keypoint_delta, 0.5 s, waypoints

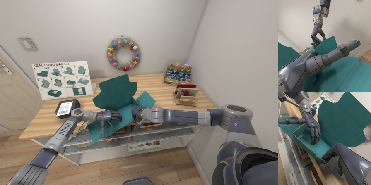R -23 565 363, -11 99 12, -66 -17 73, 0, tips 15 36 125, 21 51 126, 4 50 125, -12 49 122, -28 102 103. L -172 617 370, 47 87 16, -86 49 -14, 58, tips 123 -19 41, 22 -92 127, 9 -93 126, -13 -91 122, -31 -87 110. Base. Camera 1430, 0 67 74, 100 0 0

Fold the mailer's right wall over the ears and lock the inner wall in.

R475498538537496446536507447t505540477i498474486m501488493r501492497l500499501 L502504500508494498485510493t500500500i501505500m502506500r501500500l500499500 B500500500
